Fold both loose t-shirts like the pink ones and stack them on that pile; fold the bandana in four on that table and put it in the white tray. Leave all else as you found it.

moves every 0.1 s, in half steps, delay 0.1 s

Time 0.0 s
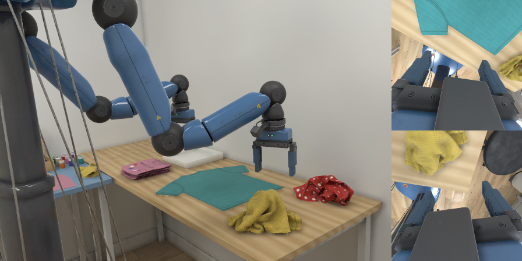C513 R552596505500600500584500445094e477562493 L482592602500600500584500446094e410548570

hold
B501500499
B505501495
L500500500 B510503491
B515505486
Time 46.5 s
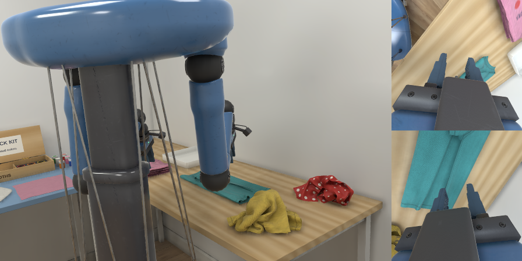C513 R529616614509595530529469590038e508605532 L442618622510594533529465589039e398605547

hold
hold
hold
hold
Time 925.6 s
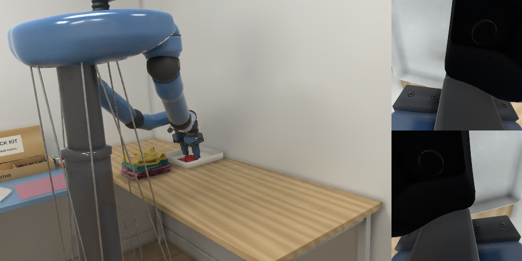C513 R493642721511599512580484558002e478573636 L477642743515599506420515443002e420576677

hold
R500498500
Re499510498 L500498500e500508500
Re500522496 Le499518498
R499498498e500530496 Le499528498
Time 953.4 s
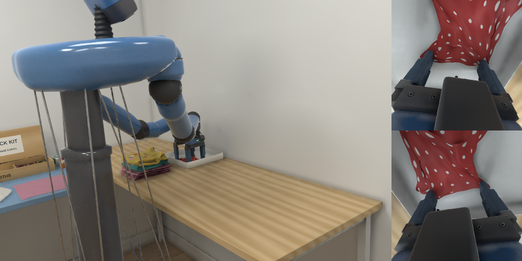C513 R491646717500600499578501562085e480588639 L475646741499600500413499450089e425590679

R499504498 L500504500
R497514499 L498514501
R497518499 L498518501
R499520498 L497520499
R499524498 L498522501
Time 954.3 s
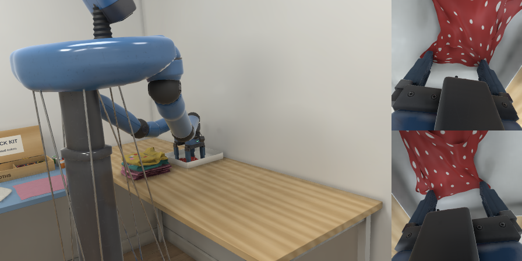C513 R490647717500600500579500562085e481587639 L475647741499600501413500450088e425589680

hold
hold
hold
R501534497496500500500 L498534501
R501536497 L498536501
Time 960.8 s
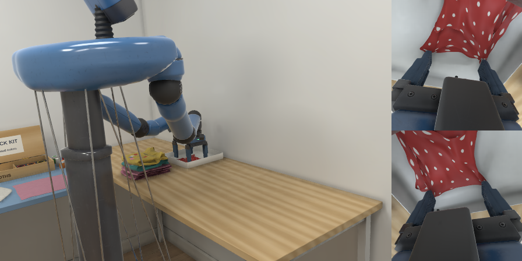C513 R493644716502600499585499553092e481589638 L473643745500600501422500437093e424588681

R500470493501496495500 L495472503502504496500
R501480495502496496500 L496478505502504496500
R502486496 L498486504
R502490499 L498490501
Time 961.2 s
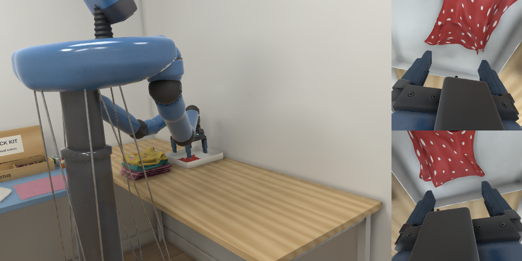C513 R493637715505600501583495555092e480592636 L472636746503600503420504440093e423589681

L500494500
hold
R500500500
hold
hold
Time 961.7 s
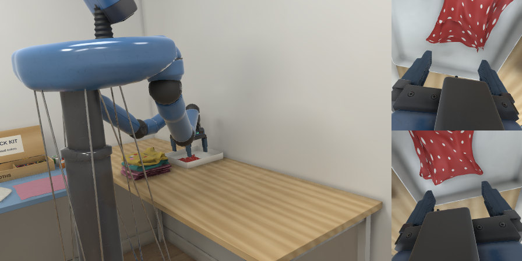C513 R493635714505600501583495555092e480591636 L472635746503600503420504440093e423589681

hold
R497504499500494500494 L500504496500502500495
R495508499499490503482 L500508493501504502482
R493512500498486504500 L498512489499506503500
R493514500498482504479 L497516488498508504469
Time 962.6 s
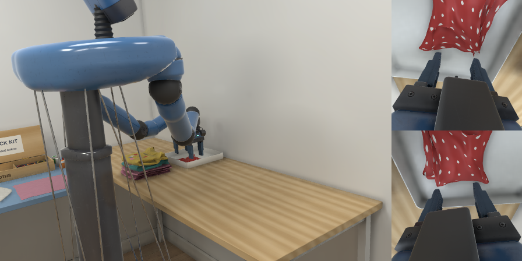C513 R491639715502600499572500569061e480591636 L471639743499600501416500446059e423590680

R493518500 L498518489500502500500
R495518499500498500497 L499518491
R497516499500500500497 L500518496
R500516500 L499516498
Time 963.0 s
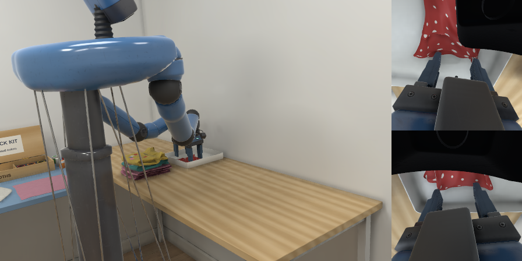C513 R490643715500600499570501572061e480591636 L471643741499600500415499448059e423592678

R500512500 L500510500
R500506500 L500508500
R500504500
hold
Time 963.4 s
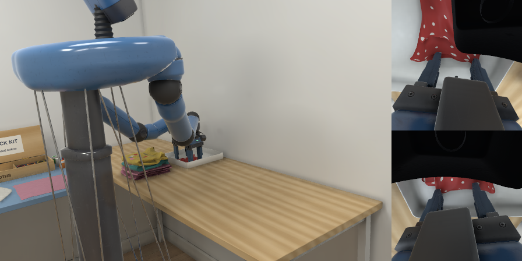C513 R490646715500600499570501571058e480591636 L471646741499600500415499448059e423593678

hold
L500502500
R500508500 L500510500
R498516501 L500516500
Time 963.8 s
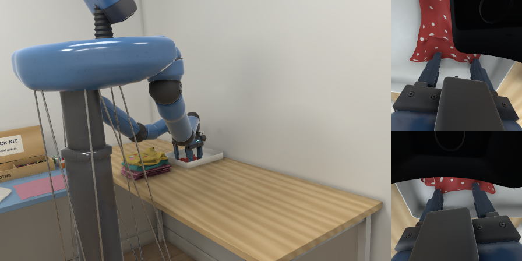C513 R490646715500600499570501571058e480591636 L471646741499600501415499448059e423593678

R497518499 L500518500
R499522498 L500522500
R499526498 L500526500
R499530498 L500528500
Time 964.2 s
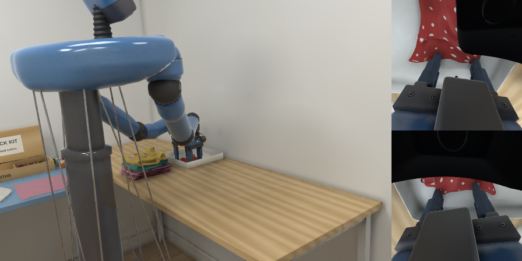C513 R490647715500600500570500571058e480591636 L471647741499600501415499448059e423592678

R499532498 L500530500
L500532500
hold
hold
R501534497497500499504 L498532501
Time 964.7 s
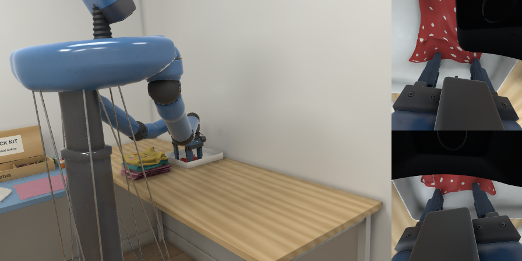C513 R490647715500600500570500571058e480591637 L471647741499600501415499448059e423591678

R501536497 L498534501
R502536496495502499507 L499534503498498501503
L500536507498496501500
R505538497495502499509 L499536510500496500504
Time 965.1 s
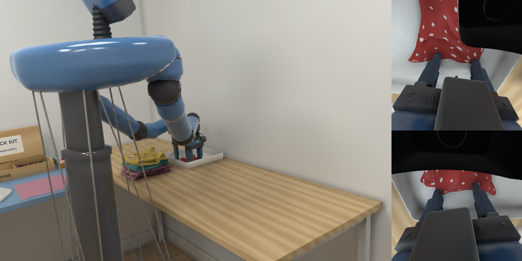C513 R490647715500600500571500571063e480591637 L471647741499600500415499447059e423591679

R507538496495504499500 L497536511501496502500
R509538495495504499505 L498536513499496503504
R508540493495504499500 L496536514499496503500
R509540492494504497505 L495536515502494503500
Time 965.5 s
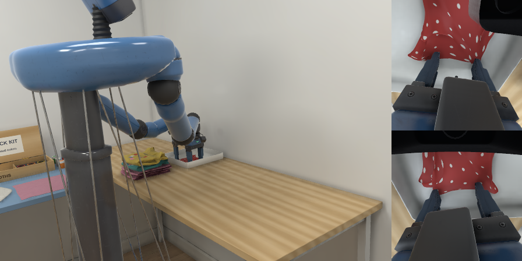C513 R490647715500600501572500569069e480591637 L472647741499600500416499445064e424590680

R509540492492504498500 L495538515
R509540492494504497500 L495536515500496504500
R511540491494504497500 L495536515
L495536515
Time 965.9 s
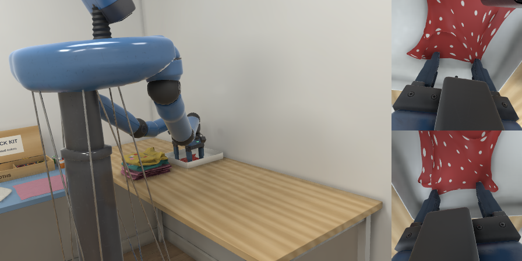C513 R490647714500600501574500567072e481591636 L472647743499600500418499443064e424588681

hold
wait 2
R509540492492502498505
R509542492 L493538511500496504500
R511544491491502496507
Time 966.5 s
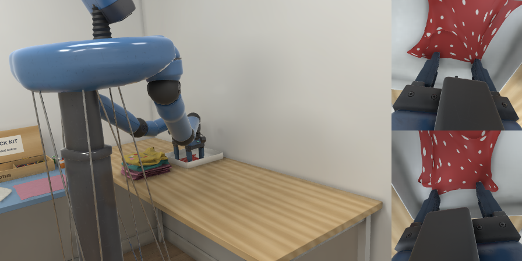C513 R490647714499600501574500567072e481591636 L472647743499600500418499443064e424588681

R512544488491504496500 L492540514500496504500
R513544487492504498510 L491540517501494506500
R512544488490504499500 L491540517501494506500
R513546487491506496500 L490540518501494506500
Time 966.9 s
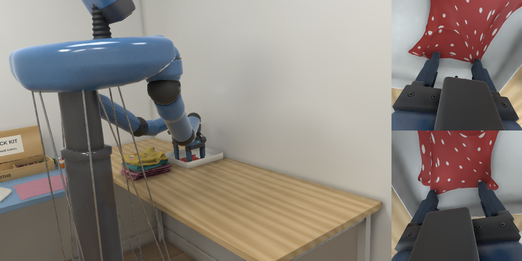C513 R491647714500600501575500566080e481591636 L472647744499600500420499441064e424587682

R513546487489506497500 L490540518501494506500
R513546487 L489540516
L489540513501496506500
L489540513
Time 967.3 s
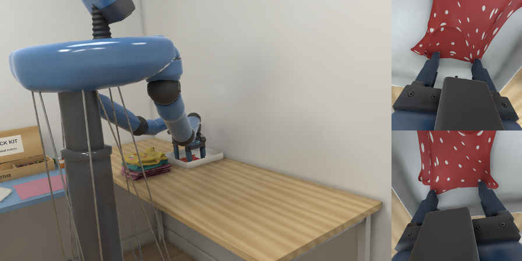C513 R491647714500600501577500564081e481591636 L471647745499600500421499439064e424586683

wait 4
L489542513
R513546487489504497500 L489542516
R512548486 L488542519501496506500
R512548486 L488542519
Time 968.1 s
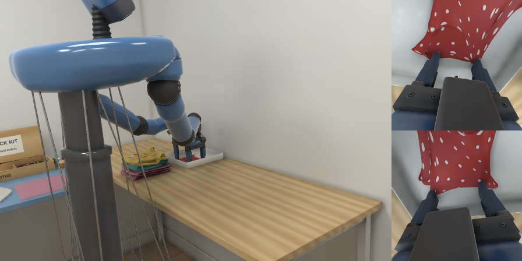C513 R491647714500600501577500563081e481591636 L471647745499600500421499438064e424586683

L487542517502496508500
R514548485 L487542517
L487542517
hold
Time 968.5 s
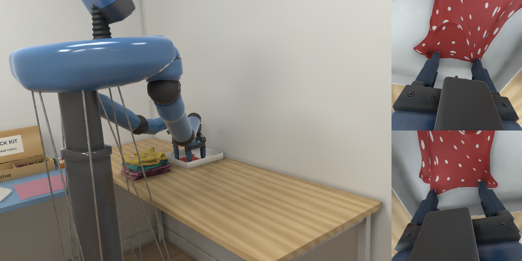C513 R492647714499600501578500563081e481592636 L471647746499600500422499437064e425585684

hold
R510546489 L489542513
R508546490 L490540511500496507500
R507546491489500497500 L491540508
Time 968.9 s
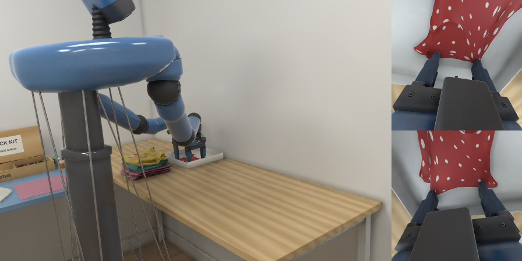C513 R492647714500600501578500563081e481591636 L471647746499600500422499437064e425585684

R504544495490500499500 L493540504
R502544496 L494538501
R501542497 L496538500499500505500
R501540497493500500500 L497536499
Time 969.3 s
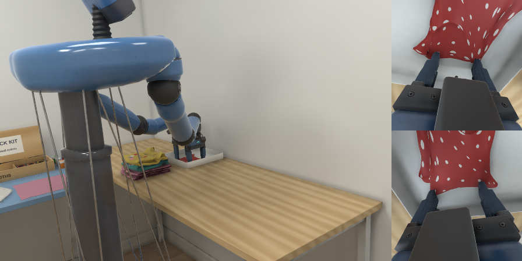C513 R491647714500600500578500563081e481591636 L471647746499600500423499436064e425585683

R501538497 L496532498
R501536497 L496530498
R501532497495500499500 L497528499
R501530497 L497524499499500503500
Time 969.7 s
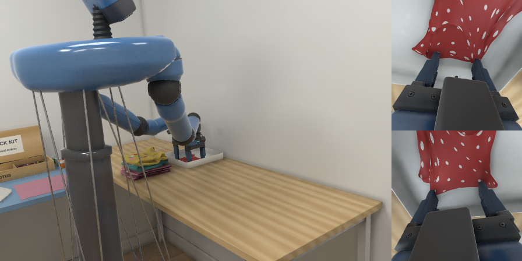C513 R491647714501600500578500563081e481591636 L471647745499600500423499437064e424586683

R501526497 L497522499
R501522497 L497516499
R501516497 L497512499
R501508497 L498502501
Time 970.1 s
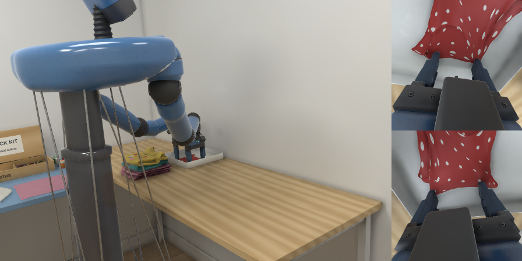C513 R491647714501600499578500563081e480591636 L471647745499600500423499437065e424587682

R501498497 L498492501
R501482497499500498500 L499478503500500500500
R502470499501500497504 L500466500501500497510
R502464499502500496500 L499464498502500496500
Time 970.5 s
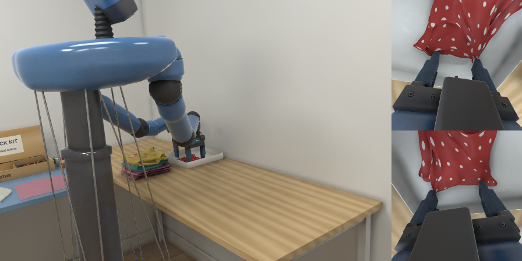C513 R491644714502600499578499563082e480592636 L471644746498600500423499436065e424588682

R499464498502500496507 L499466498503500498519
R499472498501500497500 L500472500503500498500
R501478502501500497504 L503478501501500497510
R501486502 L501486502501500497500
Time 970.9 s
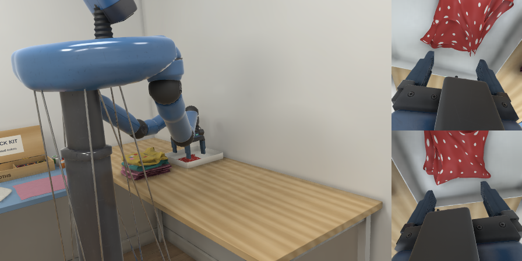C513 R491638714504600500578497563089e480592636 L471637745500600502423502436084e423589681

R500492500 L500490500
hold
R500498500
hold
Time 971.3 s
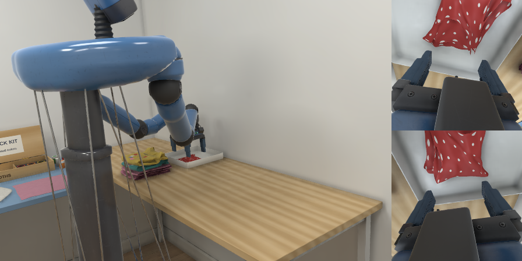C513 R492635714505600500578496563093e480591636 L471635745502600503423503436093e423589681

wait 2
L500500500
R503496494502502499500 L500498500500496500500
R509486483505502497500 L502494499501492497500
R514480473508502493500 L504492500501486497494
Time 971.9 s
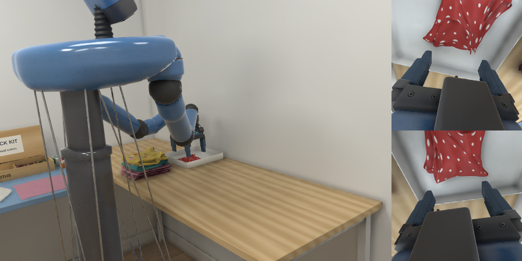C513 R492635714505600500578496563093e480592636 L471635746502600502423503436093e423589681

R521478464511502491500 L504492500500480496500
R525480460510504494500 L508494498500476496489
R527486459508504498500 L509498495499472498500
R526492461506502499500 L513498495499468498496
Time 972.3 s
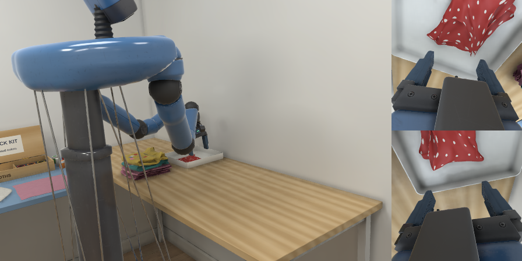C513 R496630707510599508579487560093e480600628 L472633746504600503434505425082e423589681

R524494462506502499500 L515500494499468498500
R525496464506502499500 L515500491500468500496
R525496467506502499500 L516500488498468501500
R520496472504502500500 L515500486497468499496
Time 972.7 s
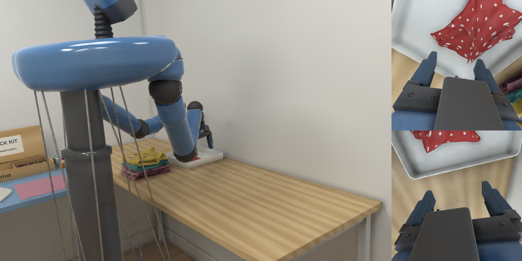C513 R502628698511598513580483558093e482606620 L476633744504600503454505411074e424589680

R518498475504502500500 L516500488499470498500
R515500477504500500500 L516500488499470498496
R514500480504500500500 L514500489497468499500
R513500483 L514502489498468501497
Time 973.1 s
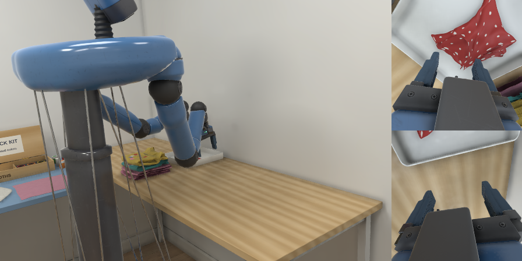C513 R506628693512598517580481557093e483609615 L479633741504600503477504403066e426588679

R510500485503500501500 L516502488498468501500
R508500486 L515504486498470501497
R509500488 L514504489498470501500
R509500488503500501500 L514506489498468501496
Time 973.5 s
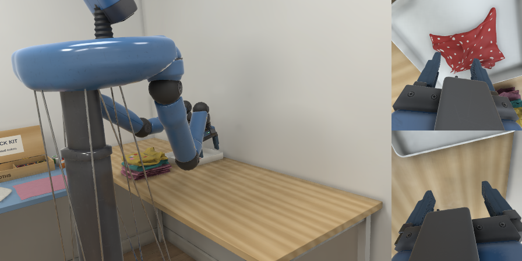C513 R509628689511597520580479556093e484611611 L483634739503600502501502400060e428587678

R507500489 L516506488497468499500
R506500490503500501500 L517506485497468499497
R507500491 L516508488498468501500
R507500491 L516512488498470501497
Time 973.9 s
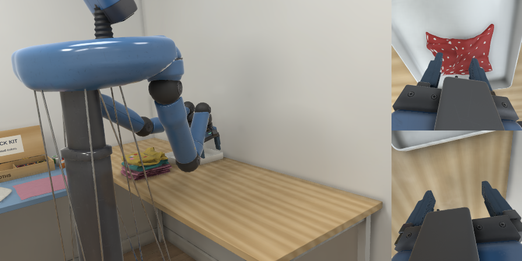C513 R510628687511597521580479556093e484613609 L486635736502600501526501403053e431586678

R505500492501500502500 L518514487500470500500
R503500494 L518518487501470502500
R504498495 L514522489499474503500
R502498496 L511520491498480501497
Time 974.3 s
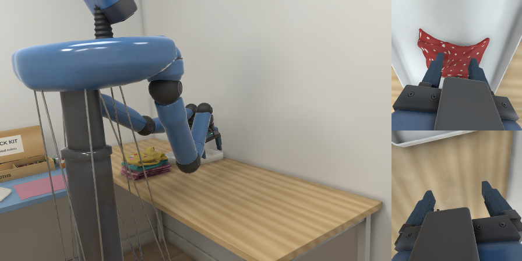C513 R511628685510597522581479556093e485613608 L490638734500600501548501412050e433584677

L509516492500484500500
L505510497500490500500
L502504499
hold
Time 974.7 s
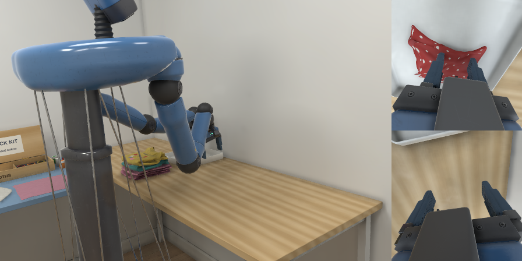C513 R512628685510597522580479556093e485613608 L492642732500600501558501419047e435583676

hold
L500502500
L500506500
L500508500
L499510498
